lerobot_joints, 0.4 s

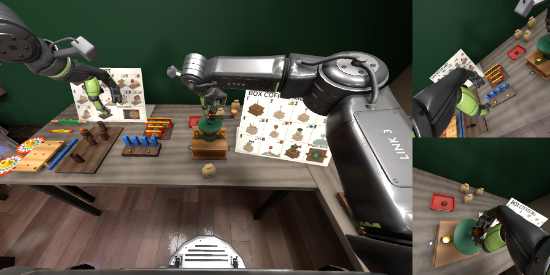R joints 108 7 -101 81 -107 94 -76, 554 -12 223, -1 0 -100, 84 -54 -1, 27, tips 13 25 124, 24 67 125, 6 68 125, -11 43 56, -22 42 51. L joints 120 68 -91 114 84 -84 46, 459 292 322, 0 0 -100, -100 2 0, 48, tips 15 -15 124, 24 -78 125, 7 -78 125, -10 -40 66, -21 -39 60. Torso joints 368. Base. Head 0 47. Camera 103 3 557, 69 0 -73, 0 -100 0
{"right_j1.pos": 107.8, "right_j2.pos": 7.4, "right_j3.pos": -100.7, "right_j4.pos": 80.8, "right_j5.pos": -106.9, "right_j6.pos": 93.9, "right_j7.pos": -76.4, "right_grip.pos": 28, "right_thumb_x.pos": 13.5, "right_thumb_y.pos": 25.1, "right_thumb_z.pos": 124.2, "right_index_x.pos": 24.3, "right_index_y.pos": 66.9, "right_index_z.pos": 125.0, "right_middle_x.pos": 6.2, "right_middle_y.pos": 67.8, "right_middle_z.pos": 125.1, "right_ring_x.pos": -10.6, "right_ring_y.pos": 42.7, "right_ring_z.pos": 55.8, "right_little_x.pos": -22.1, "right_little_y.pos": 41.8, "right_little_z.pos": 50.8, "left_j1.pos": 119.6, "left_j2.pos": 67.6, "left_j3.pos": -90.9, "left_j4.pos": 114.0, "left_j5.pos": 84.3, "left_j6.pos": -83.6, "left_j7.pos": 45.7, "left_grip.pos": 50, "left_thumb_x.pos": 15.4, "left_thumb_y.pos": -15.0, "left_thumb_z.pos": 124.1, "left_index_x.pos": 24.0, "left_index_y.pos": -78.2, "left_index_z.pos": 125.4, "left_middle_x.pos": 6.7, "left_middle_y.pos": -78.3, "left_middle_z.pos": 125.5, "left_ring_x.pos": -9.5, "left_ring_y.pos": -40.3, "left_ring_z.pos": 66.0, "left_little_x.pos": -21.5, "left_little_y.pos": -39.1, "left_little_z.pos": 59.6, "t1.pos": 368.0, "forward.pos": 0.0, "left.pos": 0.0, "turn_left.pos": 0.0, "pan.pos": 0.2, "tilt.pos": 46.6}

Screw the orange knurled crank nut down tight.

{"right_j1.pos": 104.6, "right_j2.pos": 22.9, "right_j3.pos": -96.5, "right_j4.pos": 92.0, "right_j5.pos": -106.5, "right_j6.pos": 66.3, "right_j7.pos": -123.1, "right_grip.pos": 20, "right_thumb_x.pos": 15.5, "right_thumb_y.pos": 30.4, "right_thumb_z.pos": 124.2, "right_index_x.pos": 23.2, "right_index_y.pos": 63.2, "right_index_z.pos": 125.0, "right_middle_x.pos": 6.2, "right_middle_y.pos": 64.0, "right_middle_z.pos": 125.1, "right_ring_x.pos": -9.6, "right_ring_y.pos": 40.7, "right_ring_z.pos": 65.8, "right_little_x.pos": -21.1, "right_little_y.pos": 38.8, "right_little_z.pos": 59.8, "left_j1.pos": 119.6, "left_j2.pos": 67.7, "left_j3.pos": -90.9, "left_j4.pos": 113.9, "left_j5.pos": 84.3, "left_j6.pos": -83.5, "left_j7.pos": 45.5, "left_grip.pos": 50, "left_thumb_x.pos": 15.4, "left_thumb_y.pos": -14.7, "left_thumb_z.pos": 124.2, "left_index_x.pos": 24.0, "left_index_y.pos": -78.3, "left_index_z.pos": 125.4, "left_middle_x.pos": 6.6, "left_middle_y.pos": -78.3, "left_middle_z.pos": 125.5, "left_ring_x.pos": -9.6, "left_ring_y.pos": -40.4, "left_ring_z.pos": 65.4, "left_little_x.pos": -20.8, "left_little_y.pos": -38.7, "left_little_z.pos": 59.5, "t1.pos": 368.0, "forward.pos": 0.0, "left.pos": 0.1, "turn_left.pos": 0.0, "pan.pos": 0.2, "tilt.pos": 46.6}
